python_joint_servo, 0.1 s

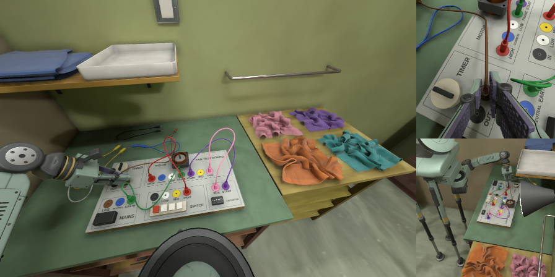R joints -105 79 72 110 63 93 61, 561 243 63, 23 -53 -82, -94 -35 -3, 12. Torso joints 558. Base. Camera 237 -15 513, 72 -13 -69, -18 -98 0
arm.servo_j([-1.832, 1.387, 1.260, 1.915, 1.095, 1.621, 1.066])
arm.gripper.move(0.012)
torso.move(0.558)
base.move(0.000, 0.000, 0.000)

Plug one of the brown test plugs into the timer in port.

arm.servo_j([-1.833, 1.377, 1.278, 1.918, 1.114, 1.616, 1.071])
arm.gripper.move(0.000)
